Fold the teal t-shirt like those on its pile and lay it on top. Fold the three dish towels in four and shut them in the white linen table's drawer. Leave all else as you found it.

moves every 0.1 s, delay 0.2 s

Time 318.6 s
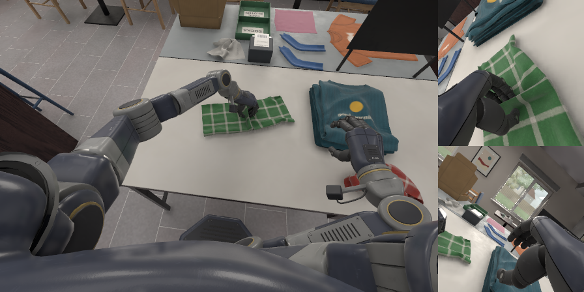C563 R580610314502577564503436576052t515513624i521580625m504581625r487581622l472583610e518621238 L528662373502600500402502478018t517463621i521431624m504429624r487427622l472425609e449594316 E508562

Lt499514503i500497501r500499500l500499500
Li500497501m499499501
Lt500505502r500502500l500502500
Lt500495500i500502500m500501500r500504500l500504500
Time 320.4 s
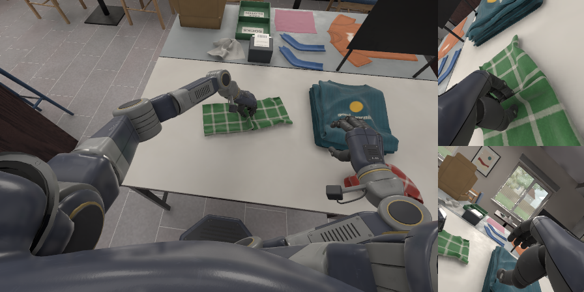C563 R580610314502577564503436576052t515513624i521580625m504581625r487581622l472583610e518621238 L528662373502600500402502478001t516455620i521439624m504439624r487441622l472439609e449594316 E508562

hold
E497500
E482498
E458495
E428491
E399487
E373484
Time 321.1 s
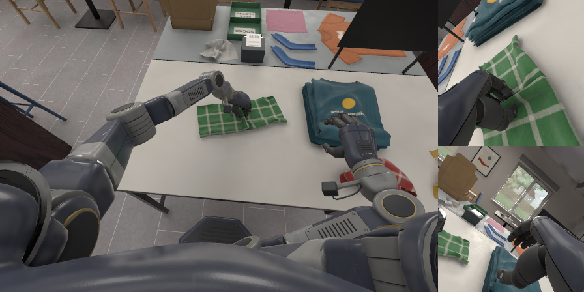C562 R574610319498577564497436576052t515513624i521580625m504581625r487581622l472583610e517622239 L519662375502600500404502471001t516455620i521439624m504439624r487441622l472439609e444594312 E504561

E354481
E342480
E339480
E343480
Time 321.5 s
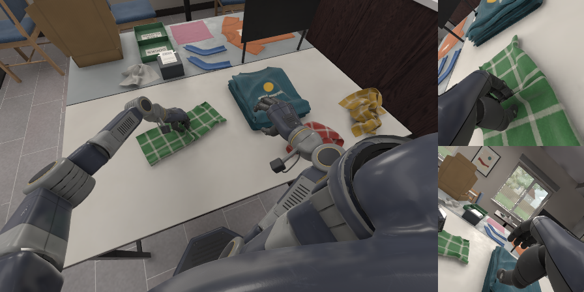C559 R533611341472577558466436569052t515513624i521580625m504581625r487581622l472583610e513623245 L459663369502600501424502435001t516455620i521439624m504439624r487441622l472439609e416595281 E480558

E355481
E375484
E401487
E432492
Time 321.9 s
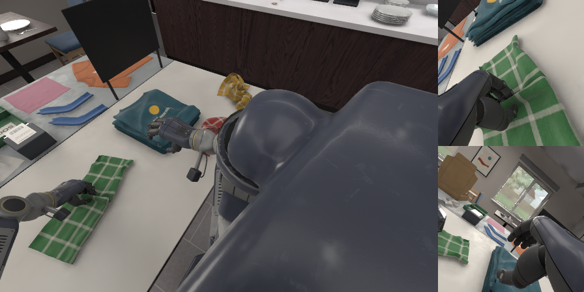C554 R455613335441577526430436531052t515513624i521580625m504581625r487581622l472583610e502624248 L381665309501600502484502401001t516455620i521439624m504439624r487441622l472439609e404597214 E440553

hold
hold
hold
hold
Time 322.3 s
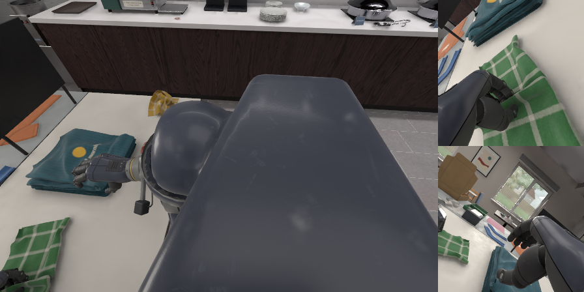C551 R415614305436577499424436499052t515513624i521580625m504581625r487581622l472583610e494625247 L359666250500600502527502404001t516455620i521439624m504439624r487441622l472439609e420598174 E415550

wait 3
E504500
E519500
E545501
E576501
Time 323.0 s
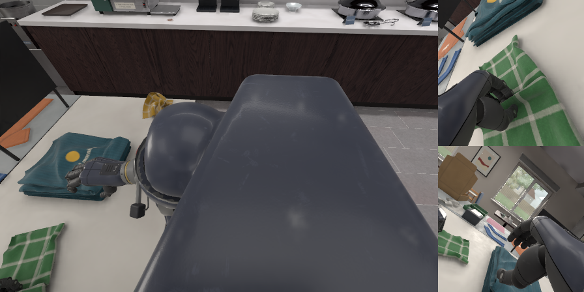C551 R414614304436577498424436498052t515513624i521580625m504581625r487581622l472583610e494625247 L358666248500600502528502404001t516455620i521439624m504439624r487441622l472439609e421598173 E414550

E605502
E629503
E647503
E657503
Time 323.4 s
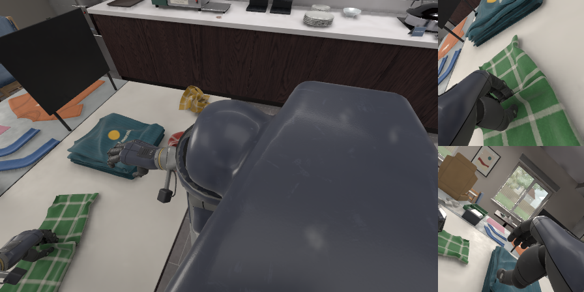C551 R437614325438577516426436519052t515513624i521580625m504581625r487581622l472583610e499625248 L369666286500600502501502400001t516455620i521439624m504439624r487441622l472439609e408598197 E430550

E659503
E653504
E638503
E616503
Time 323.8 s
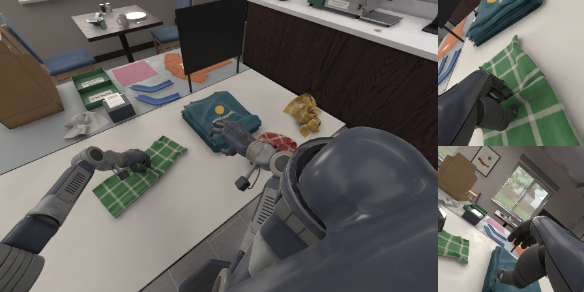C552 R509613344460577551453436560052t515513624i521580625m504581625r487581622l472583610e510625245 L432665356502600501439502421001t516455620i521439624m504439624r487441622l472439609e408597261 E468551

E588502
E555501
hold
hold
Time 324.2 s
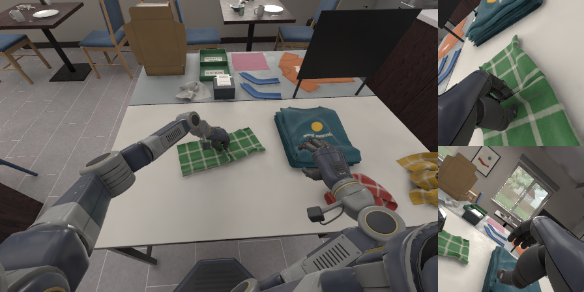C553 R563613325490577564488436576052t515513624i521580625m504581625r487581622l472583610e516625239 L501665373502600500408502460001t516455620i521439624m504439624r487441622l472439609e434597302 E497552

hold
hold
hold
hold
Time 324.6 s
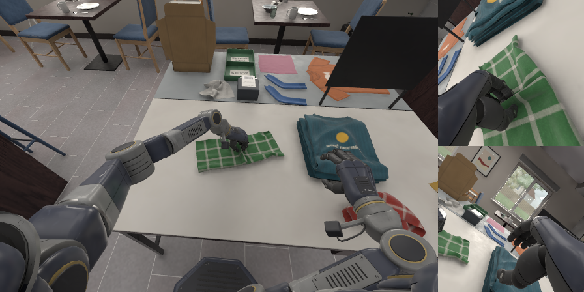C553 R576613316499577564499436576052t515513624i521580625m504581625r487581622l472583610e517625236 L521665372502600500404502473001t516455620i521439624m504439624r487441622l472439609e445597311 E505552

L500493499
L499484499
L500474499501500499500
L499467499501500498500e487488506
L499464499e487485506
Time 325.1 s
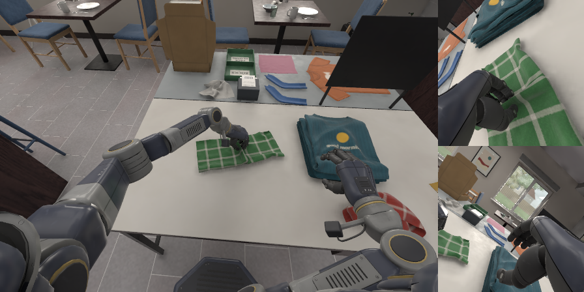C553 R576613316499577564499436577052t515513624i521580625m504581625r487581622l472583610e517625236 L521661372502600500404502473000t516455620i521439624m504439624r487441622l472439609e443596311 E505552

L499464499500499498500e489487505
L500465499501498497500e489489503
L499465500501496497500e487490501
L496464502502494496500e485490501
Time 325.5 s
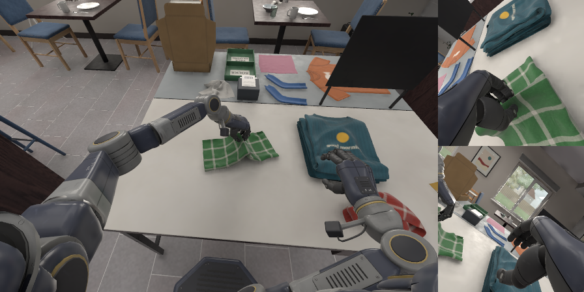C553 R576613316499577564499436577052t515513624i521580625m504581625r487581622l472583610e518625236 L521647372505600501404505472000t516455620i521439624m504439624r487441622l472439609e437591313 E505552

L494463505502493495500e484491500
L493463507502492494500e485491500
L491465508502492494500e485491499
L490467509502492494500e487491499
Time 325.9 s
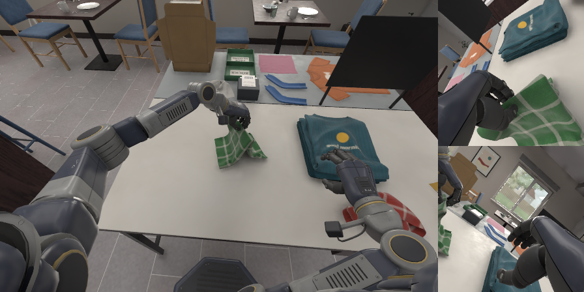C553 R576613316499577564499436577052t515513624i521580625m504581625r487581622l472583610e517625236 L519629374512599505408513463000t516454620i521439624m504439624r487441622l472439609e431586313 E505552

L489469510503491494500
L489472510503491495500
L488476510503491495500
L486478510504490495500
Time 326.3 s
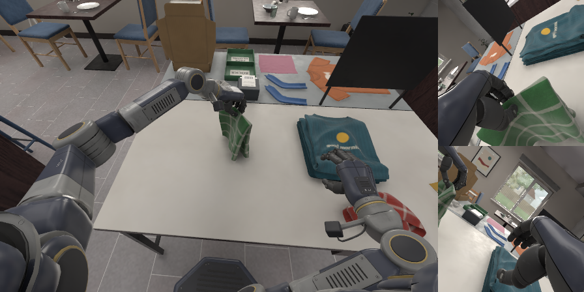C553 R576613316499577564499436577052t515513624i521580625m504581625r487581622l472583610e517625236 L515615379519597511415522452000t516454620i521439624m504439624r487441622l472439609e424583313 E505552

L484479511505489496500
L483481512505489496500e487494496
L481482513505489496500r500501500
L479483514505488496500
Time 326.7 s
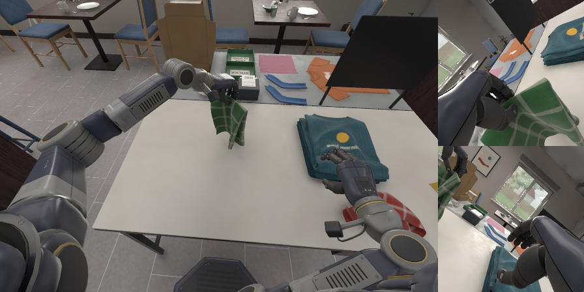C553 R576613316499577564499436577052t515513624i521580625m504581625r487581622l472583610e518625236 L509606384524595521425531441000t516454620i521439624m504439624r487441622l472439609e418581311 E505552

L478484514505488495500
L476485515505489495500
L475485515504489496500
L475486515504488496500e492500495
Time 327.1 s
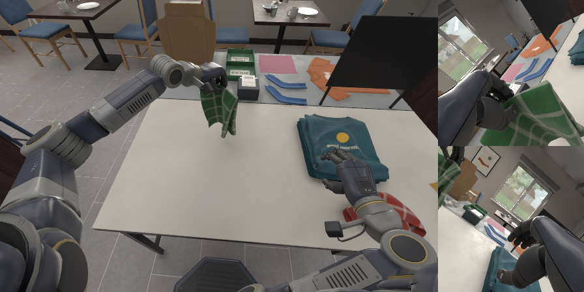C553 R576613316499577564499436577052t515513624i521580625m504581625r487581622l472583610e518625236 L500599390525592531437539433000t516454620i521439624m504439624r487442622l472439609e413580308 E505552

L475487515505488496500l500501500e493501495
L475488515505489496500i500509498m500503500e494504494
L476489515505489496500e496506495
L475490515505490497500e497505496
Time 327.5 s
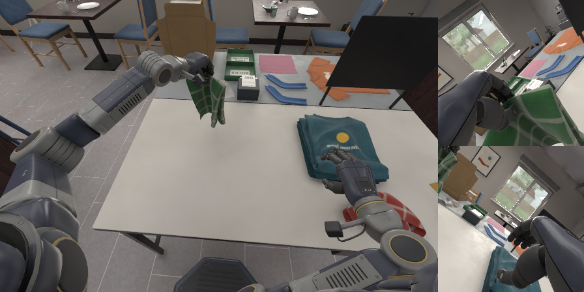C553 R576613316499577564499436577052t515513624i521580625m504581625r487581622l472583610e518625236 L487593399524587542455549425000t516454620i521439624m504440624r487442622l472440609e409581305 E505552

L475490515504491498500t501490497i499510497m501503499r500501500l501501500e498503497
L474490515504491499500e499503498
L473492515504491499500t501489496l500501500e499502499
L472492516504491499500t502489495i500511496m500504498r500502500l500502500e499501499
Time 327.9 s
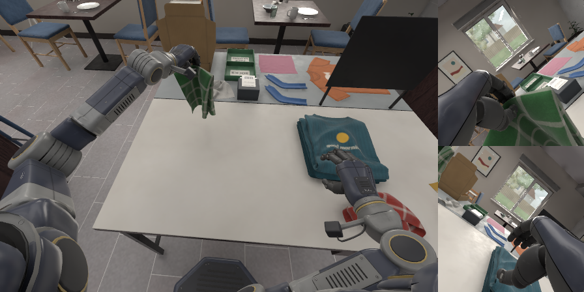C553 R576613316499577564499436577052t515513624i521580625m504581625r487581622l472583610e518625236 L476588407521583551468556423000t516455621i521440625m504441624r487443622l472441609e407583303 E505552

L472491516504491499500e500501499
L472492515504491499500e500502499
L472494515504492499500m500504499e501503500
L477496512504493499500e501502500
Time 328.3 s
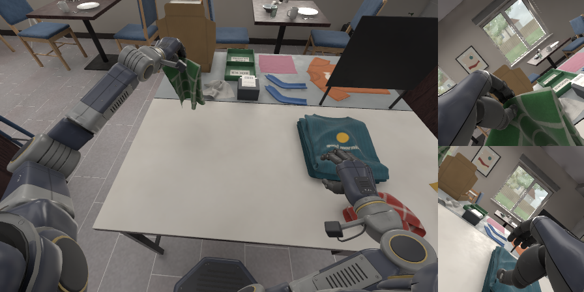C553 R576613316499577564499436577052t515513624i521580625m504581625r487581622l472583610e518625236 L463585414515580559480560423000t516454621i521439625m504441624r487444622l473443609e407583303 E505552

L484496508503495499500e501501500
L492498504
hold
hold
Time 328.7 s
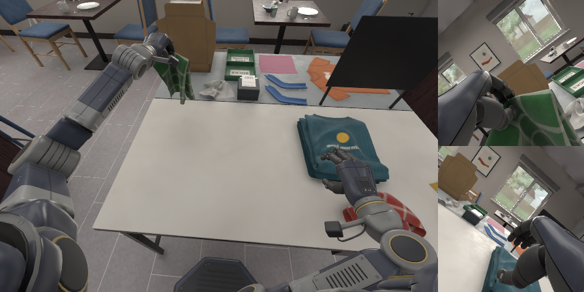C553 R576613316499577564499436577052t515513624i521580625m504581625r487581622l472583610e518625236 L454583419511577563488564424000t516454621i521440625m504441624r487445622l473443609e406584302 E505552

Lt501489495
L501499498
hold
L501498498
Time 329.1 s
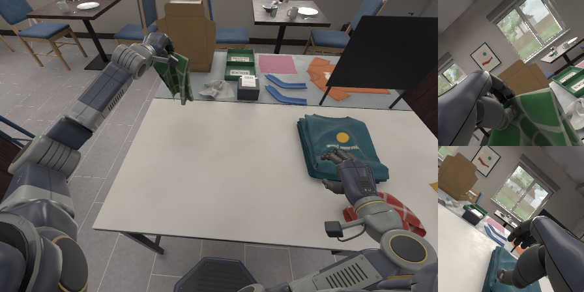C553 R576613316499577564499436577052t515513624i521580625m504581625r487581622l472583610e518625236 L453583420511577563488564424000t516454621i521440625m504441624r487445622l473443609e407584302 E505552

hold
hold
hold
hold
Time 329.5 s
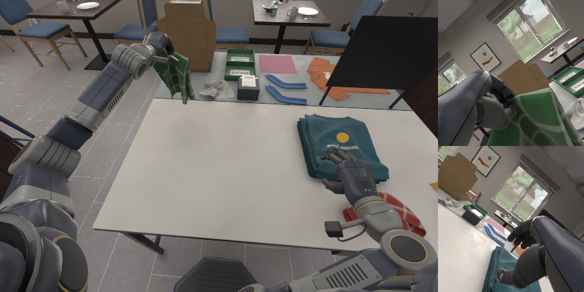C553 R576613316499577564499436577052t515513624i521580625m504581625r487581622l472583610e518625236 L454583420511577563488564424000t516454621i521440625m504441624r487445622l473443609e407584302 E505552

hold
hold
hold
hold
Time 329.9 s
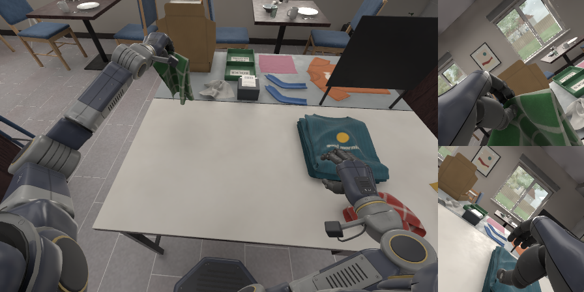C553 R576613316499577564499436577052t515513624i521580625m504581625r487581622l472583610e518625236 L454583420511577563488564424000t516454621i521440625m504441624r487445622l473443609e407584302 E505552

hold
hold
hold
hold
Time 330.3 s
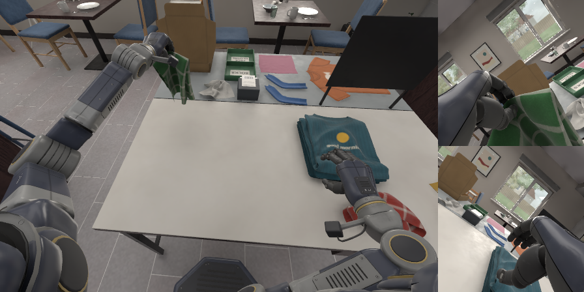C553 R576613316499577564499436577052t515513624i521580625m504581625r487581622l472583610e518625236 L454583420511577563488564424000t516454621i521440625m504441624r487445622l473443609e406584302 E505552

hold
hold
hold
hold
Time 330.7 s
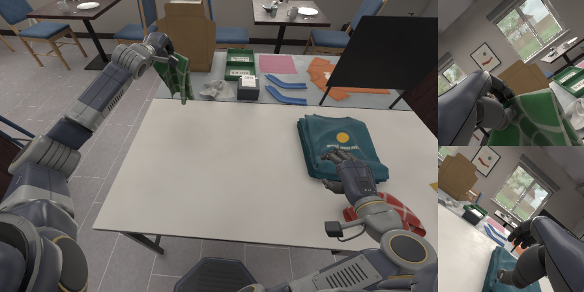C553 R576613316499577564499436577052t515513624i521580625m504581625r487581622l472583610e518625236 L454583420511577563488564424000t516454621i521440625m504441624r487445622l473443609e406584302 E505552

hold
hold
hold
hold
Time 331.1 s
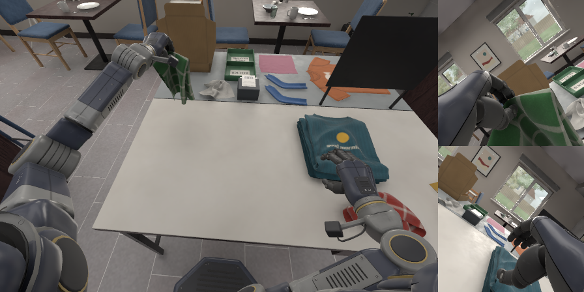C553 R576613316499577564499436577052t515513624i521580625m504581625r487581622l472583610e518625236 L454583420511577563488564424000t516454621i521440625m504441624r487445622l473443609e407584302 E505552

hold
hold
hold
B498497500
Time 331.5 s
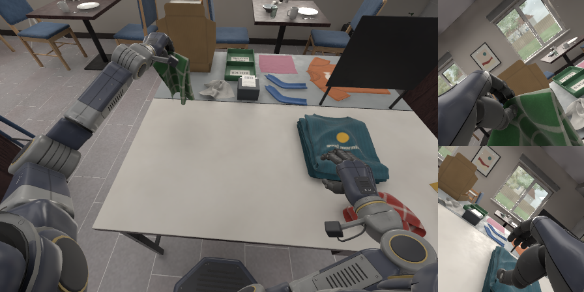C553 R576613316499577564499436577052t515513624i521580625m504581625r487581622l472583610e518625236 L454583420511577563488564424000t516454621i521440625m504441624r487445622l473443609e406584302 E505552

B495493500
B491489500
B487484500
B483479500
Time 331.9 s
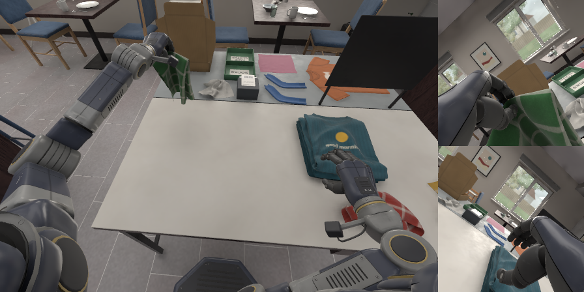C553 R576613315499577564498436577052t515513624i521580625m504581625r487581622l472583610e518625236 L454584419511577563488564424000t516454621i521440625m504441624r487445622l473443609e407584302 E505552

B480475500
B477471500
B473467500
B470464500
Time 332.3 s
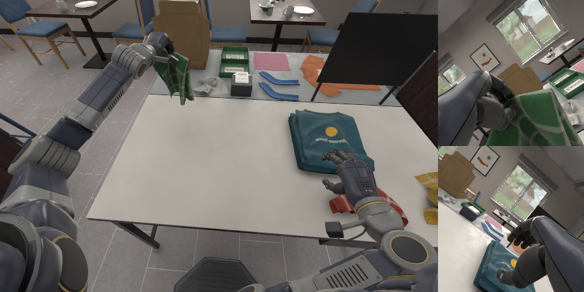C553 R576613315499577564499436577052t515513624i521580625m504581625r487581622l472583610e517625237 L454583419511577563488564424000t516454621i521440625m504441624r487445622l473443609e405584303 E505552

B468460500
B466457500
B463454501
B461452500
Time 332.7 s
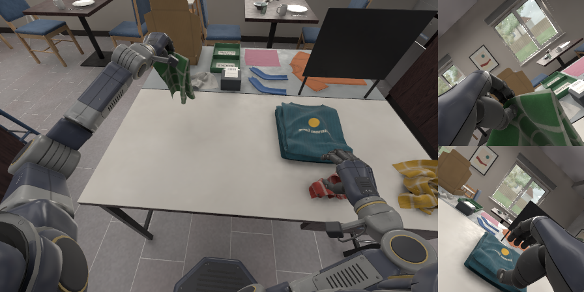C553 R576613315499577564499436577052t515513624i521580625m504581625r487581622l472583610e516625238 L454583419511577563488564424000t516454621i521440625m504441624r487445622l473443609e405584304 E505552

B459449500
B458447500
B456446501
B456445500
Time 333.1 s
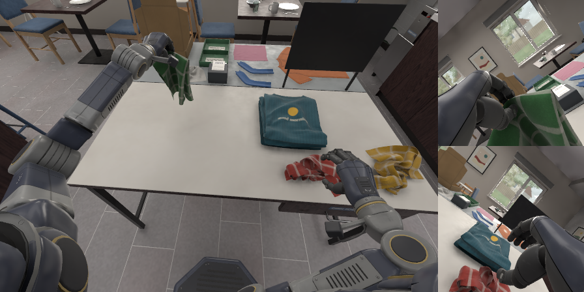C553 R576613315499577564499436577052t515513624i521580625m504581625r487581622l472583610e515625239 L454583419511577563488564424000t516454621i521440625m504441624r487445622l473443609e404584305 E505552

B455444500
B455444500
B455444500
B455444500
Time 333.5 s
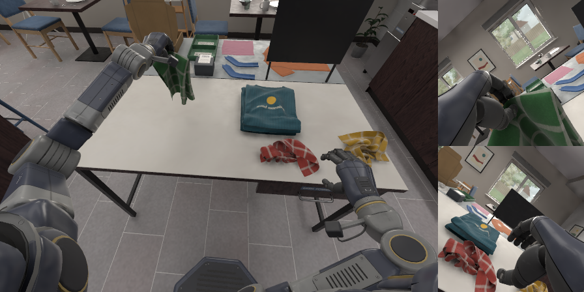C553 R576613316499577564499436577052t515513624i521580625m504581625r487581622l472583610e515625239 L454583420511577563488564424000t516454621i521440625m504441624r487445622l473443609e404584305 E505552

B455445501
B457446501
B458448500
B459450500
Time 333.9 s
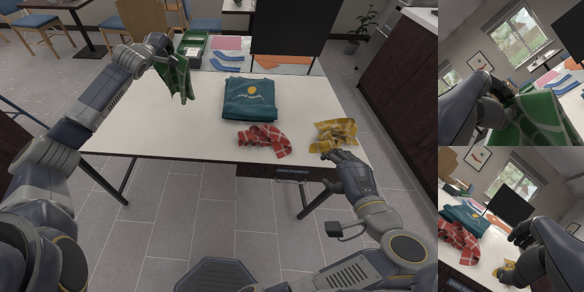C553 R576613316499577564499436577052t515513624i521580625m504581625r487581622l472583610e517625236 L454583420511577563488564424000t516454621i521440625m504441624r487445622l473443609e406584302 E505552

B461452500
B464455500
B466458500
B469461500
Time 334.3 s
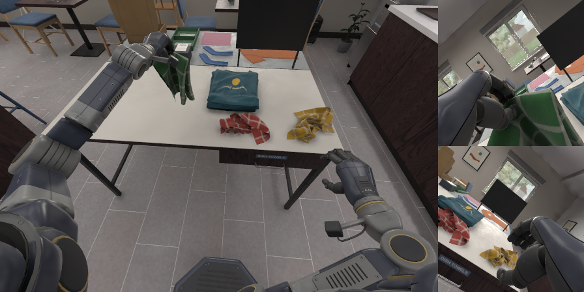C553 R576613316499576564499436576052t515513624i521580625m504581625r487581622l472583610e515625239 L454583420511577563488564424000t516454621i521440625m504441624r487445622l473443609e404584305 E505552

B472464500
B475468500
B477473500
B481477500
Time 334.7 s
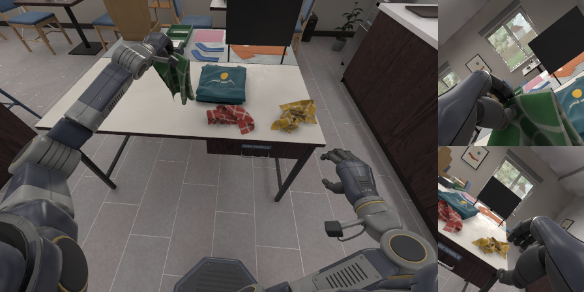C553 R576613316499576564499436576052t515513624i521580625m504581625r487581622l472583610e516625238 L453583420511577563488564424000t516454621i521440625m504441624r487445622l473443609e405584304 E505552

B484481500
B488485500
B492490500
B496494500
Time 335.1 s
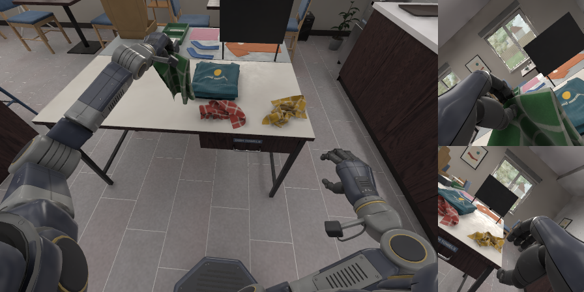C553 R576613316499576564499436576052t515513624i521580625m504581625r487581622l472583610e517625237 L453583420511577563488564424000t516454621i521440625m504441624r487445622l473443609e405584304 E505552

hold
hold
hold
hold
